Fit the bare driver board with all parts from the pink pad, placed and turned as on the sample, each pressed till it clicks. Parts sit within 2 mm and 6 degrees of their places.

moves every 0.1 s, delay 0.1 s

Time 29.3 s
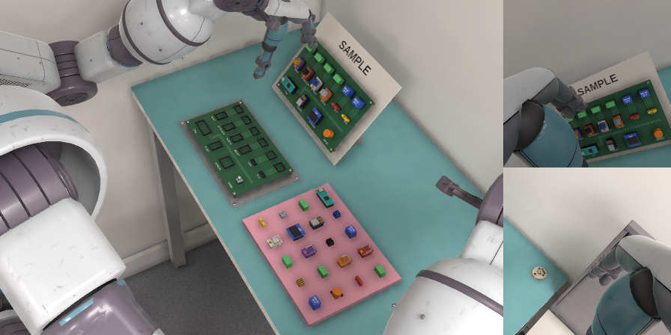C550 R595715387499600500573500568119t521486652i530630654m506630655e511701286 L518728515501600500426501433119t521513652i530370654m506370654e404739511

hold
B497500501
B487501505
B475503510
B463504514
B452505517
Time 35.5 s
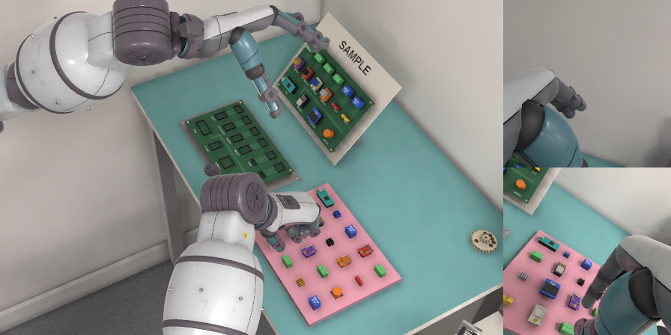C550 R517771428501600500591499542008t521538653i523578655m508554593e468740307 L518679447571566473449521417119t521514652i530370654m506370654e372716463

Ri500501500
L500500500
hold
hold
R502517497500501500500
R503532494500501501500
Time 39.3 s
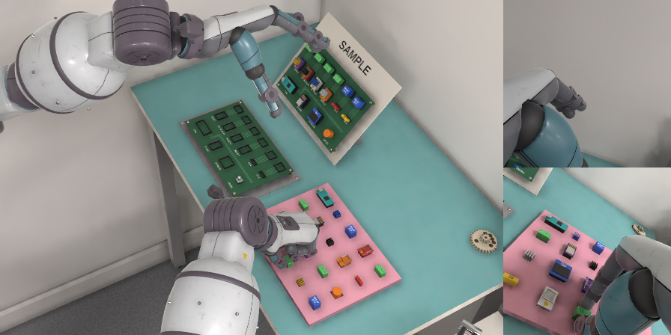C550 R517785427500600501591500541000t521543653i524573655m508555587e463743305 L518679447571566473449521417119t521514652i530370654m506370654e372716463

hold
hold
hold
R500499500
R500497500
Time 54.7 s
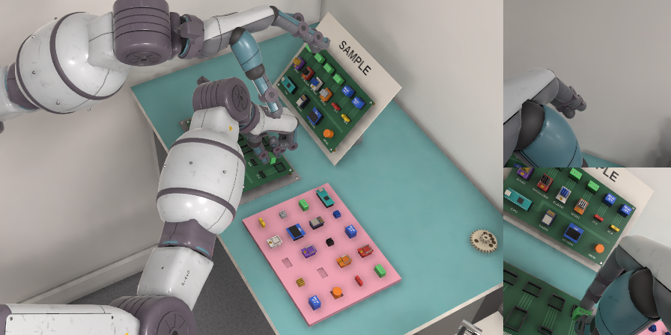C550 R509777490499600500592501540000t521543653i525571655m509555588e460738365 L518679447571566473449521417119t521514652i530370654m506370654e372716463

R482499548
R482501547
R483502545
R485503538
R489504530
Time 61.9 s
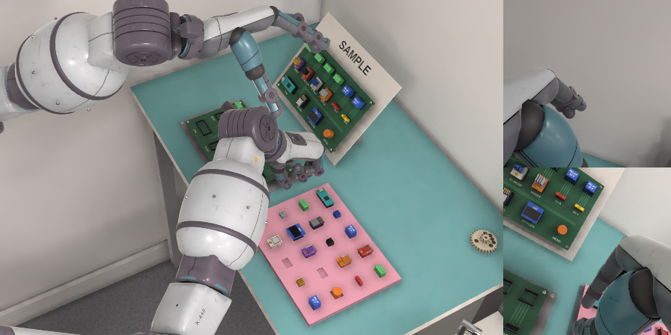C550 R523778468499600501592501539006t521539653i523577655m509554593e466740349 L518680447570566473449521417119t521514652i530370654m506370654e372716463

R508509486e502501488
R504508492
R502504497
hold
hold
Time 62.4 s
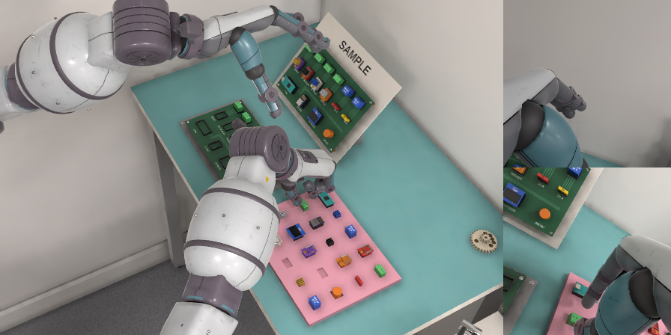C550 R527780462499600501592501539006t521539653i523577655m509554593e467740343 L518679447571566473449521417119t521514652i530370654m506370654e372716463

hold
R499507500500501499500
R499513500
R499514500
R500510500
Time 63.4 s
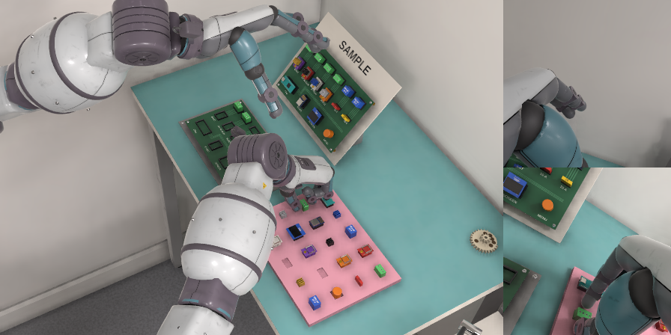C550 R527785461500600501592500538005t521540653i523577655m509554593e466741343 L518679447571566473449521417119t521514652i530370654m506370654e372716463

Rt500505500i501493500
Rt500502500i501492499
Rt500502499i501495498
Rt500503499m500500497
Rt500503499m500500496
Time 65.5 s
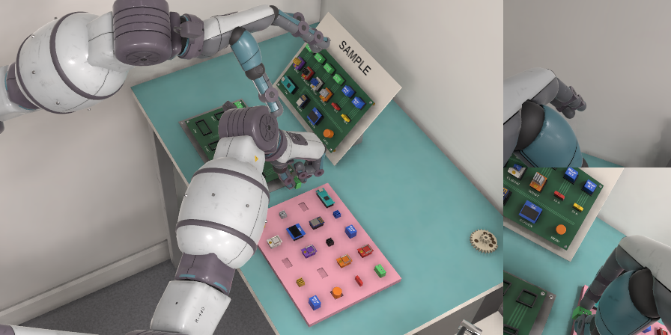C550 R522778473500600500592500538000t522543653i524572655m509555587e465739353 L518679447571566473449521417119t521514652i530370654m506370654e372716463

R478498543
R479497543
R479499543
R479501542
R480502540
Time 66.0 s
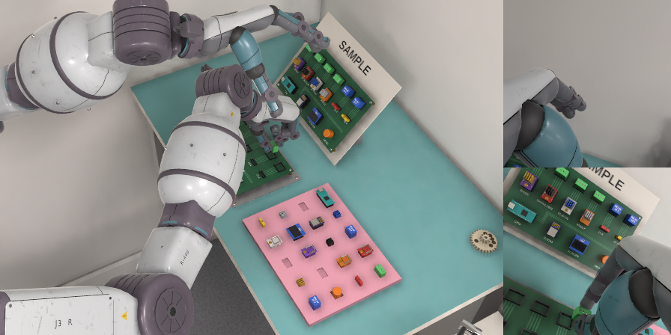C550 R510776497499600500592501538000t522543653i524572655m509555587e458734376 L518679447571566473449521417119t521514652i530370654m506370654e372716463

R483503534
R487504527
R491506518
R495508510
R498505504
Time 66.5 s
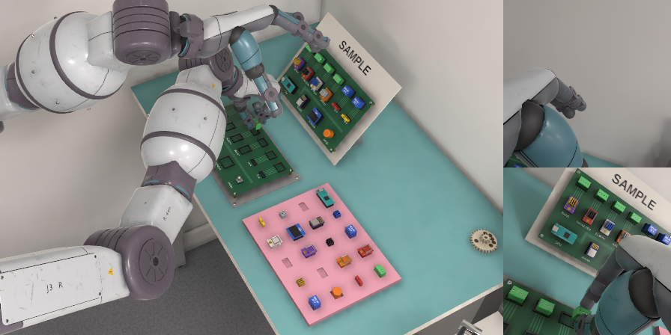C550 R502779514499600499592501538000t522543653i524572655m509555587e451729392 L518679447571566473449521417119t521514652i530370654m506370654e372716463

hold
R500500500
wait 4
R500500500
hold
hold
R498503500502500496500
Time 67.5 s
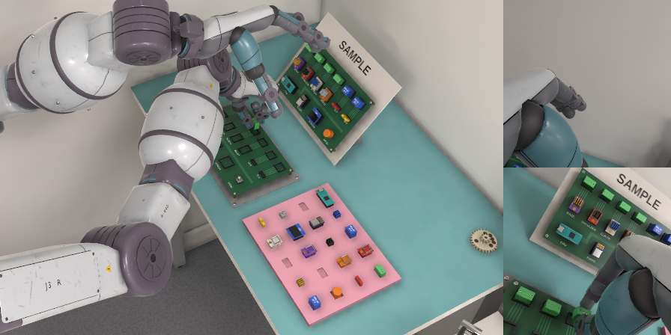C550 R501780515499600500592501538000t522543653i524572655m509555587e450729392 L518679447571566473449521417119t521514652i530370654m506370654e372716463

R497506499504500493500
R497508498503500495500e500507491
R499505499e502501496
R500502501e500499500
R500506500e499501501
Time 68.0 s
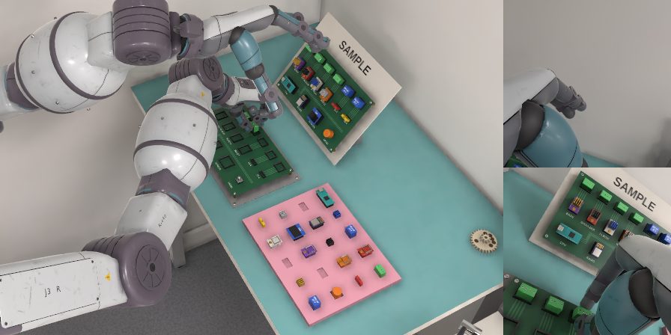C550 R501782515506600504592493538000t522543653i524572655m509555587e450731389 L518679447571566473449522417119t521514652i530370654m506370654e372716463

R500504500
R500502500
hold
hold
hold
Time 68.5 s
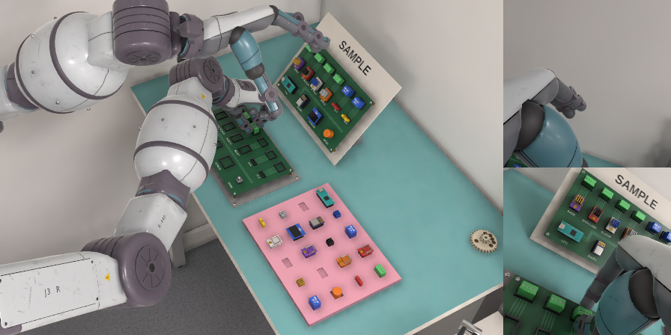C550 R501783514506600504592493538000t522543653i524572655m509555587e450732389 L518679447571566473449521417119t521514652i530370654m506370654e372716463

Rt501502500i500498500
Rt500501500i500499500
Rt500499500i500500499
Ri500500499
Rt500499500i500501500
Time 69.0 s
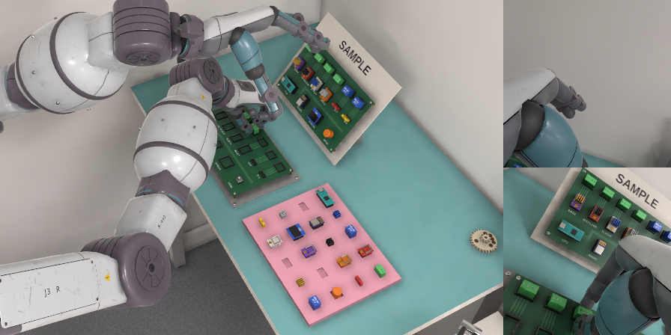C550 R501784514506600504592493538000t522543653i524573655m509555587e449732389 L518679447571566473449521417119t521514652i530370654m506370654e372716463

Rt500499500
Rt500497500i500503500
Rt500498500i500502500
Rm500500502
Rm500500503
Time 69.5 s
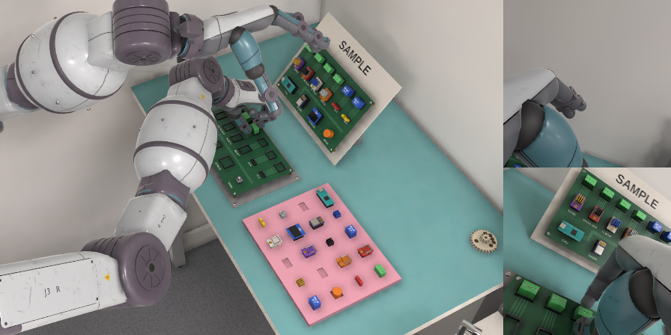C550 R501784514506600504592493538005t521540653i524576655m509555587e449732389 L518679447571566473449521417119t521514652i530370654m506370654e372716463

R500499500i499501500m500499504
R500495500m500500503
R499491499m500500502
R496491497500500503500
R492493495500500507500m500500501
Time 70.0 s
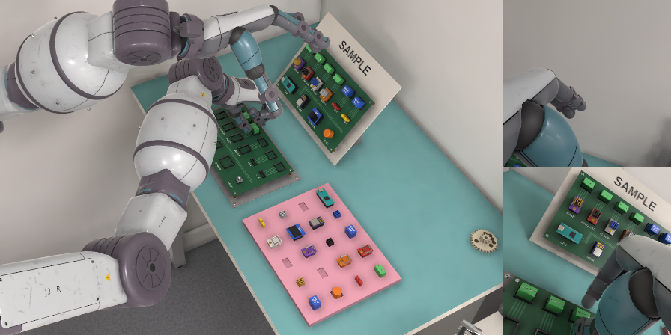C550 R501782514506600504592493538005t521540653i523577655m509554592e450732389 L518679447571566473449521417119t521514652i530370654m506370654e372716463

R492497495500500507500
R495500496500499505500
R498503497
R499505499
R499510500
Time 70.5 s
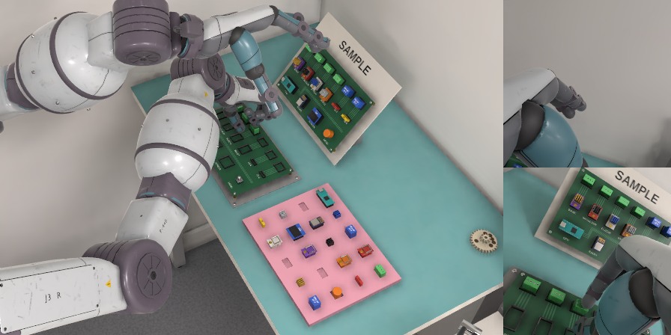C550 R497780512497600504592501539005t521540653i523577655m509554593e450733387 L518679447571566473449521417119t521514652i530370654m506370654e372716463

R499516500
R499517499
hold
R499516500498500502500
R499514500
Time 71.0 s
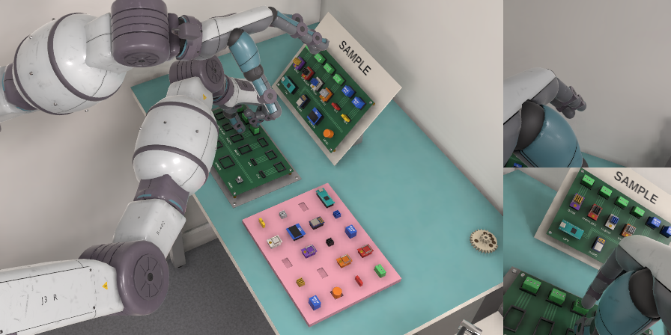C550 R497781512499600506592499539005t521540653i524577655m509554593e449733387 L517679446571566473449521417119t521514652i530370654m506370654e372716463

R499506500
R499498500
R500496500
Ri500499500
hold
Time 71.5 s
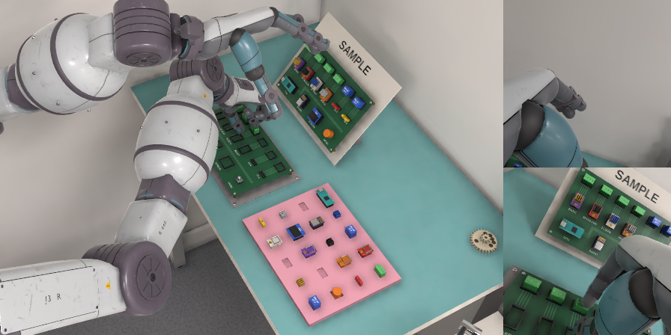C550 R497780512497600504592501539006t521540653i523578655m509554593e450734387 L518680447570566473449521417119t521514652i530370654m506370654e372716463

hold
hold
hold
R500502500
R500503500
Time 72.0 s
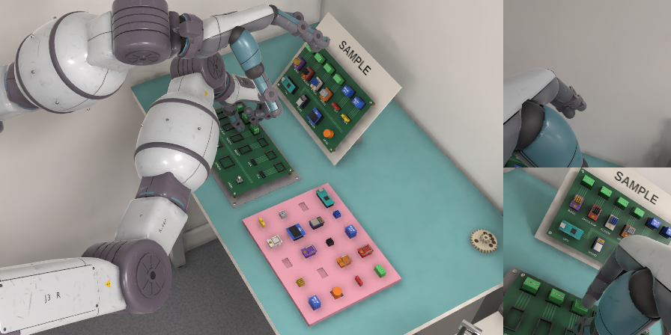C550 R497779512497600504592501539005t521540653i523577655m509554593e450733387 L518679447571566473449521417119t521514652i530370654m506370654e372716463

hold
hold
hold
R502498495
R506495490
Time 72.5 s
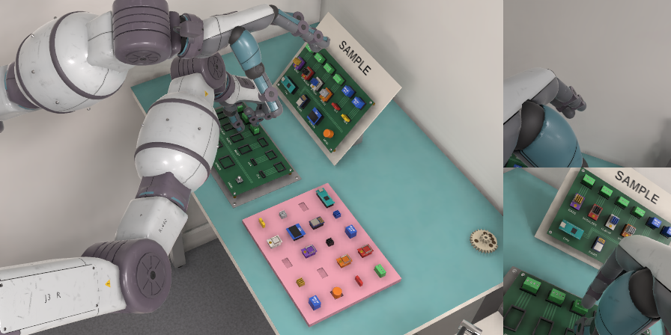C550 R497779512497600504592502539005t521540653i523577655m509554593e450733387 L518679447571566473449521417119t521514652i530370654m506370654e372716463

R513494483
R518496476e514504479
R524499466e518506471
R529500459499500500500e518507465
R531500457e518507464
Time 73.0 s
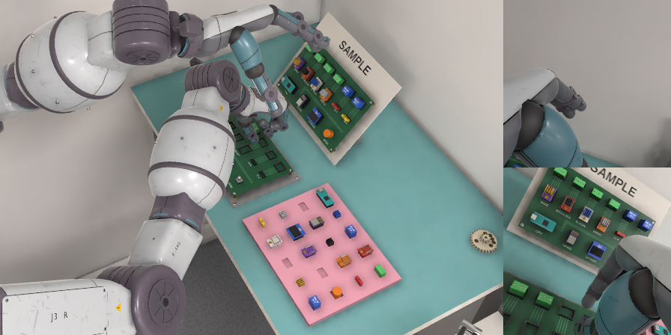C550 R507777499497600504592501539005t521540653i523577655m509554593e456735377 L518679447571566473449521417119t521514652i530370654m506370654e372716463

R531499457e517505464
R531501457499500500500e516503464
R531500457e516501464
R531501457
R531502457
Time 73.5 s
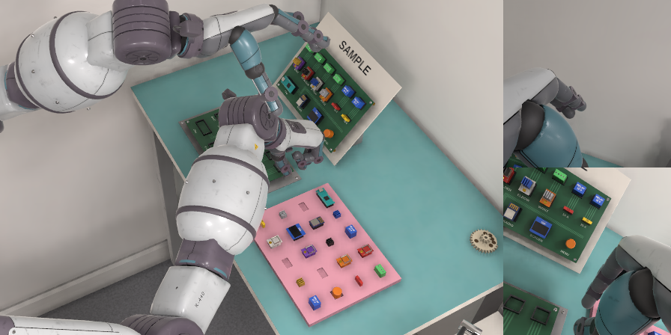C550 R524776475498600503592501539005t521540653i523577655m509554593e465738357 L518679447571566473449521417119t521514652i530370654m506370654e372716463

R532501457499500500500
R532500457
R531502457
R531501457e512493465
R531501457499500500500e512491465
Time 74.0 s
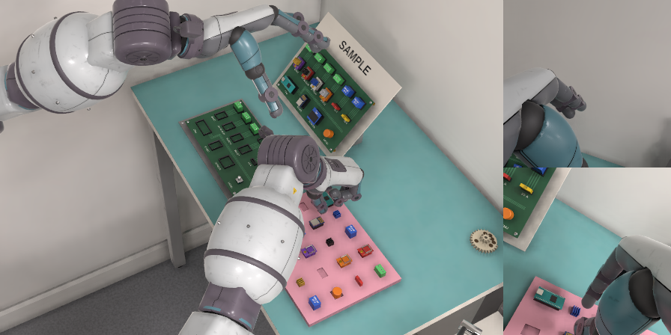C550 R541776451498600502592501539005t521540653i523577655m509554593e471737337 L518679447571566473449521417119t521514652i530370654m506370654e372716463

R531500457e511491467
R530503457
R530504459
R525504466500500499500
R519505473
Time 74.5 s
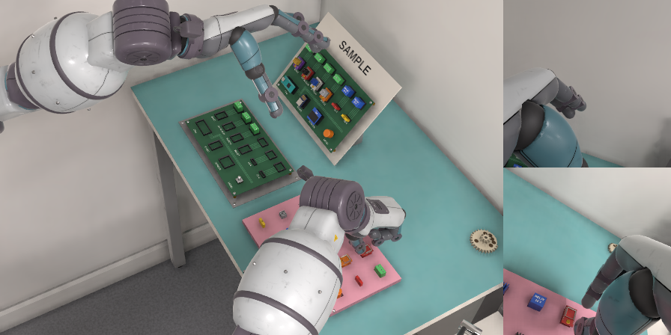C550 R558777428499600501592500539005t521540653i523577655m509554593e477733320 L518679447571566473449521417119t521514652i530370654m506370654e372716463

R512507482
R508508489499501500500
R503506496
R501503499
hold
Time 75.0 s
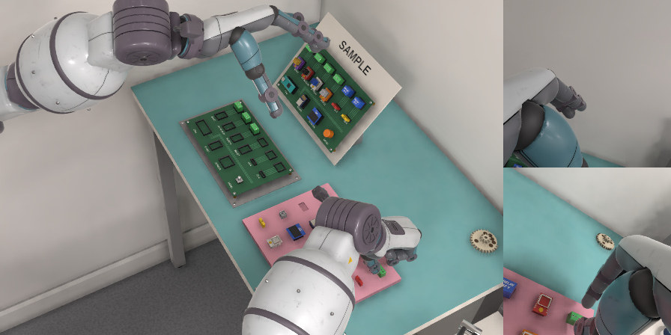C550 R563780421499600501592500538005t521540653i523577655m509554593e477731314 L518679447571566473449521417119t521514652i530370654m506370654e372716463

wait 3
R500499500
hold
R500499501
hold
hold
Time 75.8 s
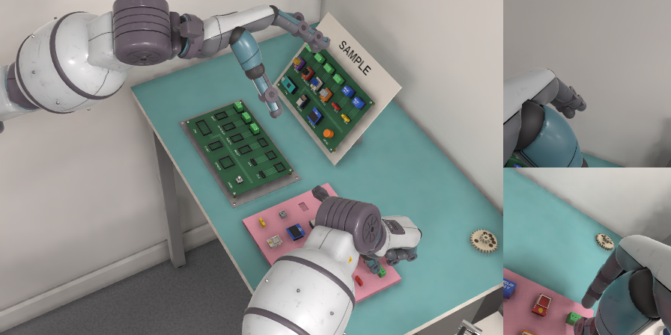C550 R563780421499600501592500538005t521540653i523577655m509554593e477731314 L518679447571566473449521417119t521514652i530370654m506370654e372716463

hold
R500506500501499500500
R499512500
R499514500
R500510500
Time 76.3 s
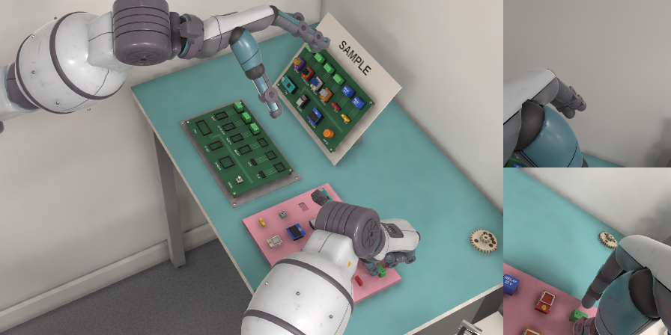C550 R562783421499600501592500539005t521540653i523577655m509554593e476732314 L518679447571566473449521417119t521514652i530370654m506370654e372716463

R500506500
hold
Rt500502500i500498500
Rt500505500i501494500
hold
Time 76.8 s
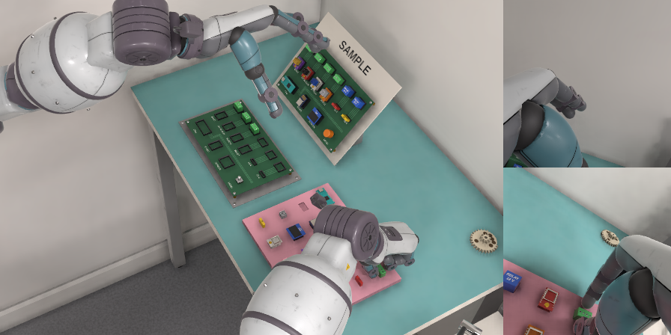C550 R562785422500600502592500539004t521541653i523576655m509554593e476733314 L518679447571566473449521417119t521514652i530370654m506370654e372716463

Rt500505500i501493500
Rt500501499i500497499
Rt500502499i500496498m500500498
Rm500500497
Rt501504499i501496499m500500496
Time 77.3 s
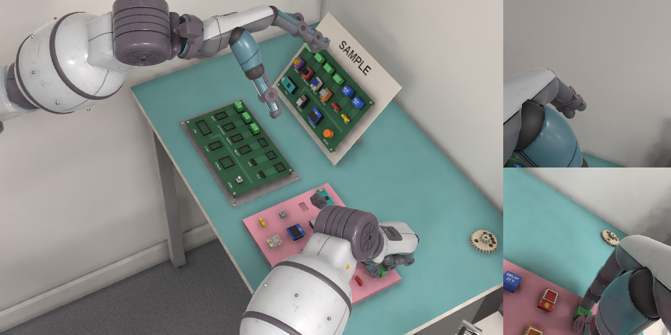C550 R563785422500600502592500539000t521543653i524572655m509554592e476733314 L518679447571566473449521417119t521514652i530370654m506370654e372716463

Rm500500497
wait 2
R500501500
R500499500
R500497500
R501495499
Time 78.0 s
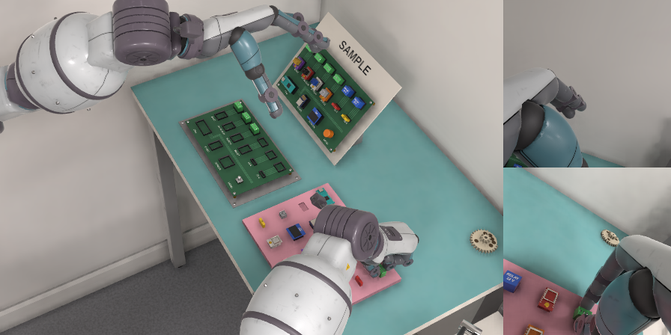C550 R562785421500600501592500539000t522543653i524572655m509554588e476733314 L518679447571566473449521417119t521514652i530370654m506370654e372716463

R501493499
R499492500
R497490504
R494488510
R488490518
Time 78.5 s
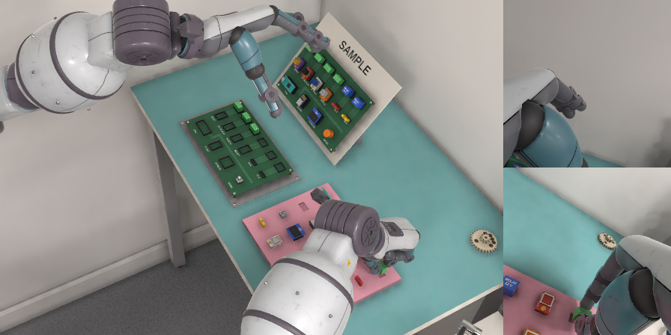C550 R562781422500600501592500539000t522543653i524572655m509554588e477732314 L518679447571566473449521417119t521514652i530370654m506370654e372716463

R483493526e500502517
R477495535e498504524
R472495542e495506531
R470496545e493507535
R470497545e492506536
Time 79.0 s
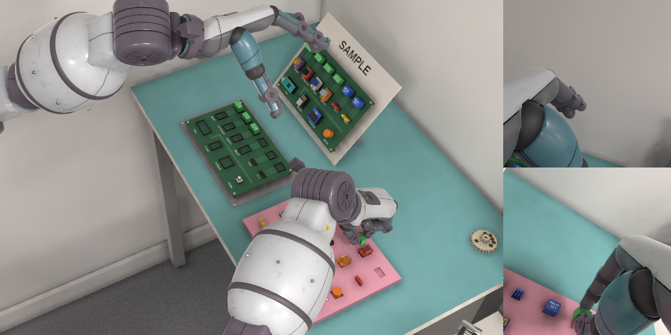C550 R552777438499600502592500539000t522543653i524572655m509554588e475734325 L518679447571566473449521417119t521514652i530370654m506370654e372716463

R470499545e491505536
R470498545
R470499544
R470500545
R469500545
